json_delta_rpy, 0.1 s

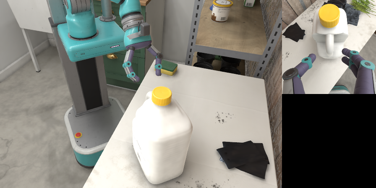R 653 41 259, 63 -2 -77, -4 -100 0, 51, tips 0 -34 122, 10 32 123, -10 32 123. Camera 1078 -180 606, -68 33 -66, 43 90 0

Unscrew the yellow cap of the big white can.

{"arm": {"position": {"x": -0.4, "y": -0.2, "z": -4.8}, "rotation": {"roll": 0.0, "pitch": 0.1, "yaw": -0.1}}}
